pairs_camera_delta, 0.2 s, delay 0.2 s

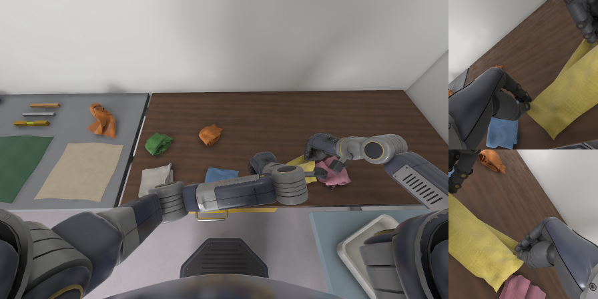R 306 29 661, -1 52 85, -52 -73 44, 0, tips 12 41 124, 22 50 126, 1 51 126, -13 46 121, -27 49 109. L 136 82 628, -1 51 86, 15 85 -51, 0, tips 13 -39 124, 22 -49 125, 7 -49 125, -13 -47 122, -28 -49 109. Base. Head 0 57. Camera 1470, 0 -54 -84

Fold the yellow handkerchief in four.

R: position x=-2 y=-22 z=-20 rotation rx=+1.8 ry=+1.0 rz=+2.8 thumb thumb_x=+8 thumb_y=+40 thumb_z=-24 index index_x=-4 index_y=-24 index_z=-12 middle middle_x=+4 middle_y=-12 middle_z=-6 ring ring_x=+0 ring_y=+0 ring_z=+0 little little_x=+0 little_y=+1 little_z=+0 | L: position x=-4 y=-29 z=-16 rotation rx=+1.8 ry=+1.5 rz=+2.5 thumb thumb_x=+7 thumb_y=-39 thumb_z=-22 index index_x=-4 index_y=+23 index_z=-12 middle middle_x=-2 middle_y=+11 middle_z=-6 ring ring_x=+0 ring_y=+0 ring_z=+0 little little_x=+0 little_y=+0 little_z=+0 | base forward=+0 left=+0 turn_left=+0.0
